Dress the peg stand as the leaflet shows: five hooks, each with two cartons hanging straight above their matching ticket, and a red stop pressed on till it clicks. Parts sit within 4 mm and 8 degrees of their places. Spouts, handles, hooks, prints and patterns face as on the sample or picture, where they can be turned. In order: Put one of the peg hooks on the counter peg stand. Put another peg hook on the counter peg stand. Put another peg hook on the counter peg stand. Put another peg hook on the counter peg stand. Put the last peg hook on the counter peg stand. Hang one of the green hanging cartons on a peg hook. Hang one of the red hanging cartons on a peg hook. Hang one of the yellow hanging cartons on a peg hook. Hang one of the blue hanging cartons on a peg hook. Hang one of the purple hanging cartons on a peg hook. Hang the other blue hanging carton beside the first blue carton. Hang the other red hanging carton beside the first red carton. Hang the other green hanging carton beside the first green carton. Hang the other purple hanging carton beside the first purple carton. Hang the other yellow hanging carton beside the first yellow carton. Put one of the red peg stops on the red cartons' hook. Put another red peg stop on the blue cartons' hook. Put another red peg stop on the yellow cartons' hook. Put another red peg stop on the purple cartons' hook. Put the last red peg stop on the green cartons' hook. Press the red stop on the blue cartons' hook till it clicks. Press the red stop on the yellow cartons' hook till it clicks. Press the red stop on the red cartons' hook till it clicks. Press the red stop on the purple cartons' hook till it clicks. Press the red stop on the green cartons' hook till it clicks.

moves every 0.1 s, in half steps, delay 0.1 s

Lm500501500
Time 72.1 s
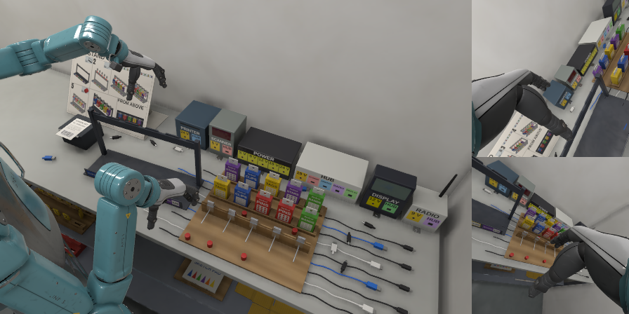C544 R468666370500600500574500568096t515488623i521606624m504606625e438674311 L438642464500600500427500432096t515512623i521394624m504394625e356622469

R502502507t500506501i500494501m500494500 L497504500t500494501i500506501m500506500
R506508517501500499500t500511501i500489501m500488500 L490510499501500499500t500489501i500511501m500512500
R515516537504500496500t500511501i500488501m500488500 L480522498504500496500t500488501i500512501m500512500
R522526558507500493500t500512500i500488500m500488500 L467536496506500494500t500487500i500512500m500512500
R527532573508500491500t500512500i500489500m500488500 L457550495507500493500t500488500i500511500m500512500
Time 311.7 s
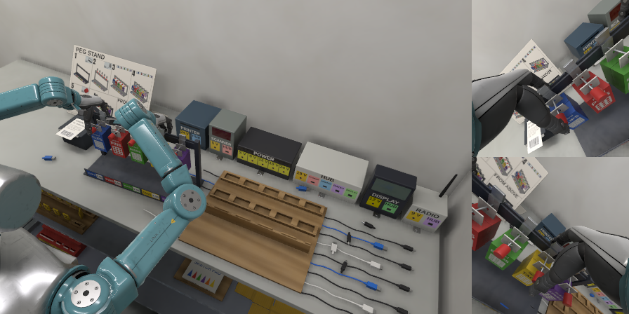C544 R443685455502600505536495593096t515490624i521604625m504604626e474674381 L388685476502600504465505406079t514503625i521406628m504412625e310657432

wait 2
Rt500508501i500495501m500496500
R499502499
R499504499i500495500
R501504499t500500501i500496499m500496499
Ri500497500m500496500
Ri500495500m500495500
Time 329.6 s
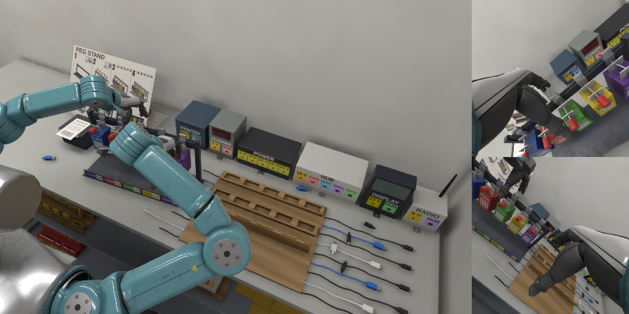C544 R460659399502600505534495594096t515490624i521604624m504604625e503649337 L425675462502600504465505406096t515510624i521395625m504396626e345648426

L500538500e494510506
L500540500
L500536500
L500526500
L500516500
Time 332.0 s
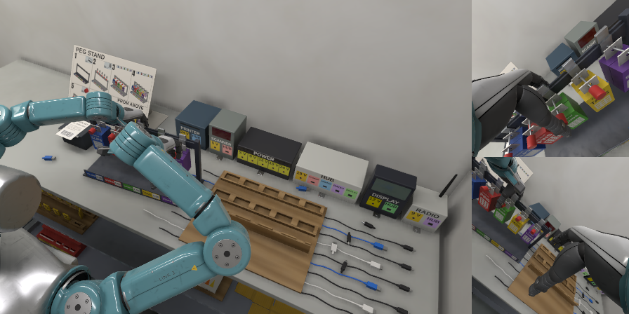C544 R460659399502600505534495594096t515490624i521604624m504604625e503649337 L425686462501600505466505406082t515508624i521410626m504410625e344653428

Lt503442494i499534495m500519497
Li499535494m500520496
Lt503447493i499536494m500521496
hold
Lt502457497i500529497m501517498
Lt500483501i500511500m500506499
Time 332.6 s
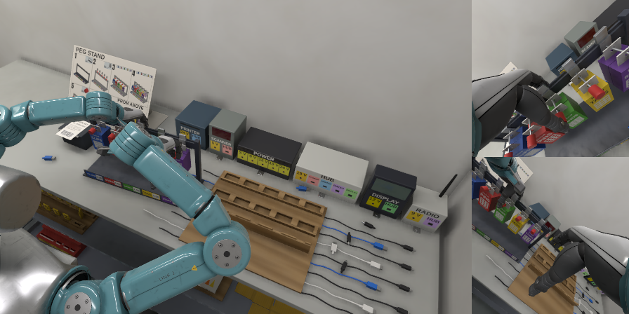C544 R460659399502600505534495594096t515490624i521604624m504604625e503649337 L425685461501600505466505406076t515502625i521411626m504410625e344653428

Lt500501500i500499500m500499500
Li500498500m500498500
Lt500500501i500498500m500498500
Lt500500501i500498500m500498500
Lt500503499i500494500m500494500
Lt500505499i500488499m500488500
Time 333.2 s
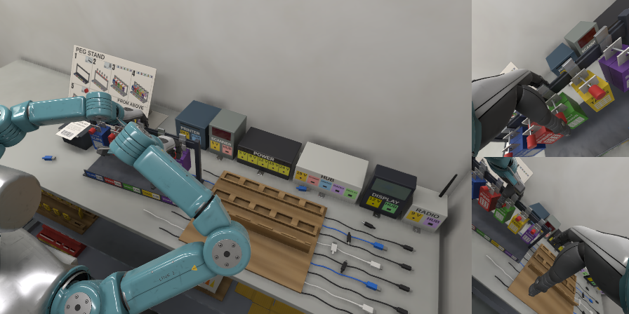C544 R460659399502600505534495594096t515490624i521604624m504604625e503649337 L425686462501600505466505406084t515507625i521408626m504408625e344653428

Lt500506498m500489500
Lt500503499
Li500498500
hold
Lt500499500
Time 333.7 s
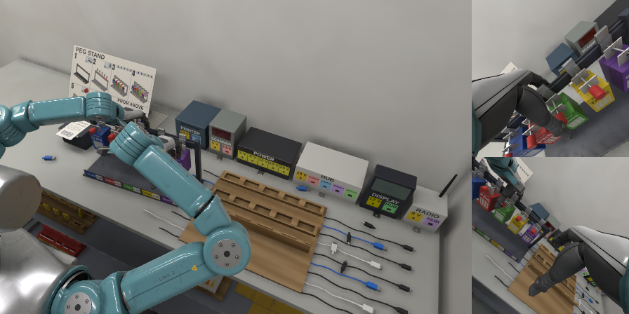C544 R460659399502600505534495594096t515490624i521604624m504604625e503649337 L425686462501600505466505406096t515512623i521395625m504396625e344653428

hold
hold
L500496500
L500488500
L500472500
L500458500
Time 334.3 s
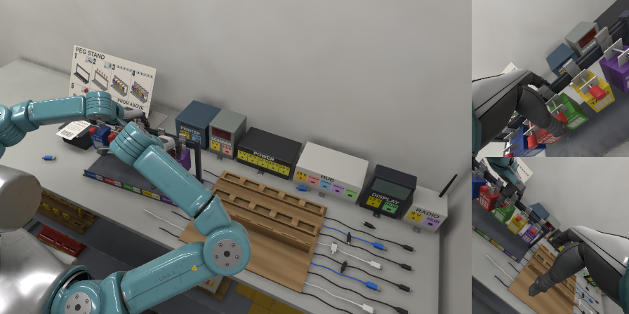C544 R460660399502600505534495594096t515490624i521604624m504604625e503649337 L425684462501600505466505406096t515511623i521396625m504396625e344652428

L490446496
L477440492
L450448482e453468499
L422464472
L402474466
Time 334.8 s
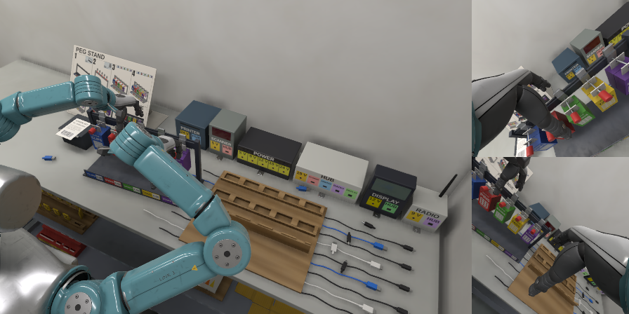C544 R460659399502600505534495594096t515490624i521604624m504604625e503649337 L417670459502600505466505406096t515511623i521396625m504396625e335645427

L396480464
L395482462
L392482459
L390482461e402498486
R500500500 L392482462e401500479
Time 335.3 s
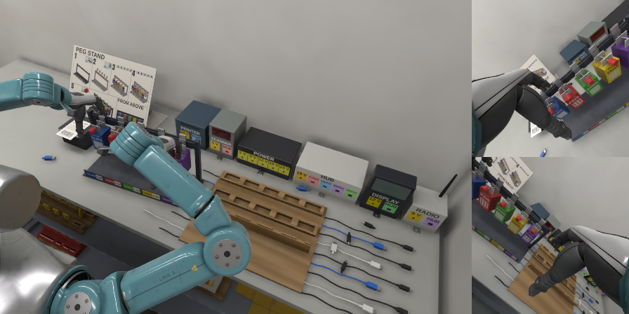C544 R460660399502600505534495594096t515490624i521604624m504604625e503649337 L389665449502600506466506406096t515511623i521396625m504396625e309644427

L393482461
L395484462
L405484466
L420486470
L449492481
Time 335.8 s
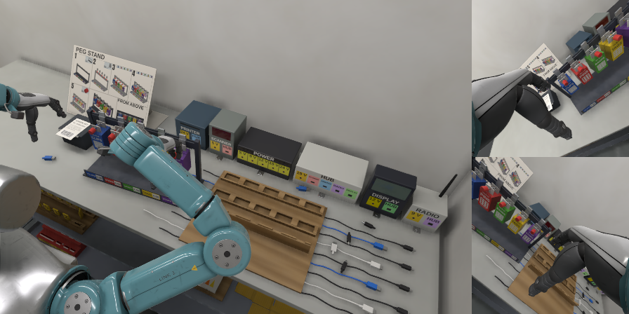C544 R460660399502600505534495594096t515490624i521604624m504604625e503649337 L363660440502600506466506406096t515511623i521396625m504396625e287647420

L474496492
hold
hold
L500500500
hold
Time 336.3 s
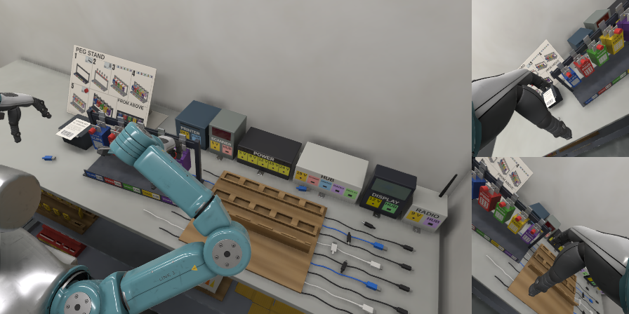C544 R460660399502600505534495594096t515490624i521604624m504604625e503649337 L358660438502600505466505406096t515511623i521396625m504396625e284648419

hold
hold
hold
hold
hold
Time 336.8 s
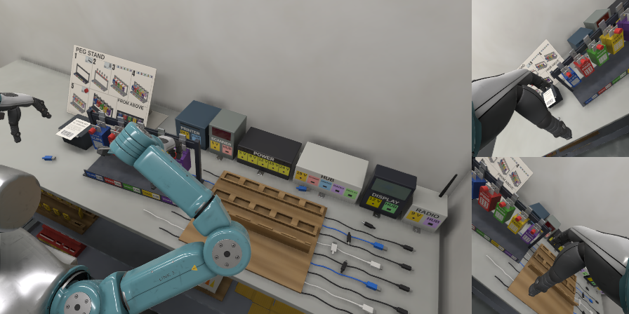C544 R460660399502600505534495594096t515490624i521604624m504604625e503649337 L357660438501600505466505406096t515511623i521396625m504396625e284648419

hold
hold
hold
hold
hold
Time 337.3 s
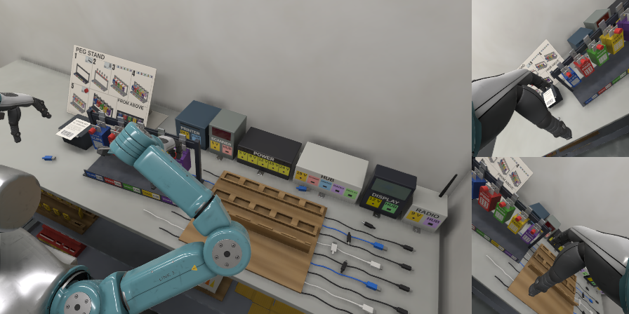C544 R460660399502600505534495594096t515490624i521604624m504604625e503649337 L357660438501600505466505406096t515511623i521396625m504396625e284648419

done
